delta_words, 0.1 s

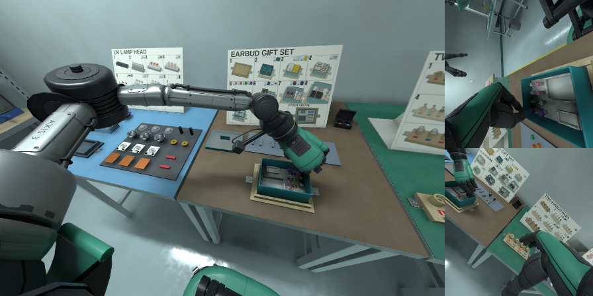R 471 191 -41, 0 100 0, 15 0 99, 96, tips 15 -12 123, 21 106 124, 4 106 125, -13 107 122, -28 104 102. L 202 346 251, 48 81 34, -46 -9 88, 0, tips 15 -41 125, 16 -54 126, 6 -44 74, -10 -41 66, -21 -39 60. Base. Camera 426, -5 72 69, 100 8 0

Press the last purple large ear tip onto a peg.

R right 0t500500500i500500500m500500500r500500500l500500500 L open 1t500498499i500502499m500500499r500500499l500500499
